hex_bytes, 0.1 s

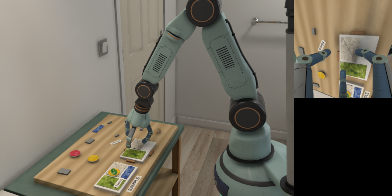R -71 613 1025, -25 96 13, 58 26 -77, 72, tips 0 -44 147, 38 22 147, -39 22 146. Base. Camera 683, -1 39 92, 100 3 0

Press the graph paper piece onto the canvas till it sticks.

7DE7D77EB8E27448097D7800800800800800800800800800800800800
